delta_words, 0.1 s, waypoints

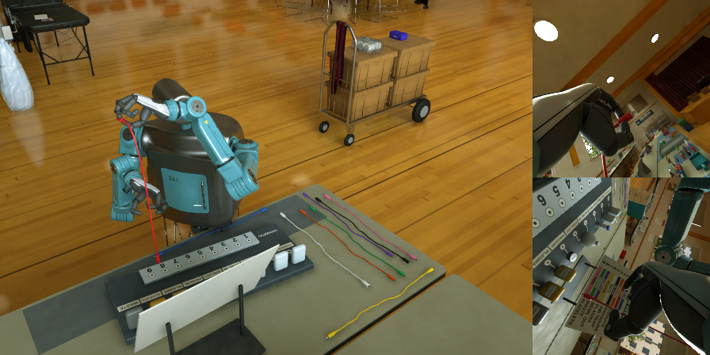R -393 934 1250, 5 43 -90, 100 0 5, 29, tips 16 16 107, 16 77 108, 6 43 74. L -415 565 1198, -75 44 -49, 37 90 24, 2, tips 19 -34 107, 20 -56 107, 6 -45 63. Base. Camera 1244, 0 53 85, 100 0 0

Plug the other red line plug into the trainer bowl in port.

R right 11 down 20 near 22 tipaway 0 close 1t499501500i500500500m500500500 L right 0 close 2t501493497i501507497m500500500 B500500500
